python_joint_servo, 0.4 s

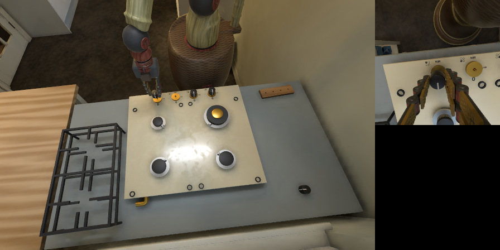R joints 48 -9 44 114 0 31 -39, 285 -281 110, 0 -1 -100, 15 99 -1, 31. Torso joints 266. Base. Camera 781 -193 747, -42 5 -91, 18 98 -4
arm.servo_j([0.836, -0.160, 0.760, 1.993, -0.005, 0.540, -0.686])
arm.gripper.move(0.031)
torso.move(0.266)
base.move(0.000, 0.000, 0.000)

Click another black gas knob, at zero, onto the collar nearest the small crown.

arm.servo_j([0.830, -0.156, 0.767, 1.997, 0.009, 0.528, -0.689])
arm.gripper.move(0.021)
